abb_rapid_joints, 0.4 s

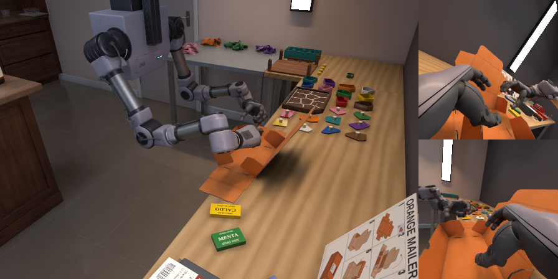R joints 28 3 89 69 -88 -30, 558 -67 940, -16 62 -77, 56 70 44, 65, tips 15 7 124, 24 86 125, 5 87 125, -11 40 66, -27 38 59. L joints 2 13 107 91 -51 2, 505 102 944, 3 -98 -19, -96 2 -29, 65, tips 15 -7 125, 24 -87 125, 5 -87 125, -11 -40 66, -27 -38 59. Torso joints 439. Base. Camera 900 -1032 1551, -40 76 -51, 89 46 0
T_ROB_R: MoveAbsJ [28.0,2.6,89.3,69.0,-88.5,-30.4], vmax, fine, tool0;
T_ROB_R: g_MoveTo 64.9;
T_ROB_R: Set_thumb [15.1,6.7,124.1];
T_ROB_R: Set_index [24.1,86.4,125.2];
T_ROB_R: Set_middle [5.0,86.6,125.2];
T_ROB_R: Set_ring [-11.3,39.8,65.6];
T_ROB_R: Set_little [-27.0,37.6,59.3];
T_ROB_L: MoveAbsJ [1.6,12.9,106.6,90.5,-50.9,1.7], vmax, fine, tool0;
T_ROB_L: g_MoveTo 64.6;
T_ROB_L: Set_thumb [15.1,-7.1,124.5];
T_ROB_L: Set_index [24.1,-86.6,125.2];
T_ROB_L: Set_middle [5.0,-86.8,125.3];
T_ROB_L: Set_ring [-11.3,-40.1,65.6];
T_ROB_L: Set_little [-27.1,-37.7,59.4];
Set_torso [438.7];
Set_base [0.0,0.0,0.0];

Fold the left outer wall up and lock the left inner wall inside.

T_ROB_R: MoveAbsJ [21.3,7.5,91.7,75.4,-72.6,-3.5], vmax, fine, tool0;
T_ROB_R: g_MoveTo 64.8;
T_ROB_R: Set_thumb [15.1,6.9,124.1];
T_ROB_R: Set_index [24.3,86.6,125.2];
T_ROB_R: Set_middle [5.0,86.7,125.3];
T_ROB_R: Set_ring [-11.5,40.3,65.4];
T_ROB_R: Set_little [-27.0,37.5,59.4];
T_ROB_L: MoveAbsJ [1.8,12.6,105.8,92.2,-50.8,-0.4], vmax, fine, tool0;
T_ROB_L: Set_thumb [15.2,-7.3,123.8];
T_ROB_L: Set_index [23.9,-86.7,125.2];
T_ROB_L: Set_middle [5.0,-86.5,125.3];
T_ROB_L: Set_ring [-11.6,-40.9,64.9];
T_ROB_L: Set_little [-27.3,-37.7,59.5];
Set_base [0.0,0.1,0.0];
